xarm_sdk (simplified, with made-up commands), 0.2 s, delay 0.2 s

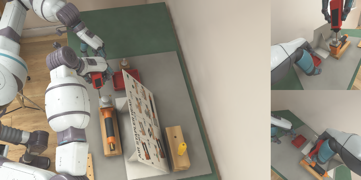R 541 142 318, -1 2 -100, 91 42 0, 35, tips 21 29 153, 29 85 154, 5 85 154. L 506 312 190, 7 -33 -94, -95 27 -16, 37, tips 22 -19 153, 22 -97 154, 8 -54 93. Base. Camera 713 -569 1465, -1 50 -87, 100 4 2
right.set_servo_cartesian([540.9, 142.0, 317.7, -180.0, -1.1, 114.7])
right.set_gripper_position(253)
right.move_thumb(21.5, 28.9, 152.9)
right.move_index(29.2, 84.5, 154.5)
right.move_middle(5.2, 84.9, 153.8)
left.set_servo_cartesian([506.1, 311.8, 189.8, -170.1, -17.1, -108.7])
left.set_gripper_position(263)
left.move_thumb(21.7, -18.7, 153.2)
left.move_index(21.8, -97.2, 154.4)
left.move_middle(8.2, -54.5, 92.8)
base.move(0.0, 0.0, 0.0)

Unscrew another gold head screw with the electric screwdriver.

right.set_servo_cartesian([541.1, 142.5, 311.7, -180.0, -1.1, 114.9])
right.set_gripper_position(149)
right.move_thumb(24.8, 65.3, 140.1)
right.move_index(29.0, 59.2, 146.3)
right.move_middle(5.9, 72.8, 149.4)
left.set_servo_cartesian([505.8, 312.1, 189.9, -170.1, -17.1, -108.7])
left.set_gripper_position(265)
left.move_thumb(21.7, -18.3, 153.2)
left.move_index(21.1, -97.2, 154.4)
left.move_middle(8.7, -54.5, 92.9)
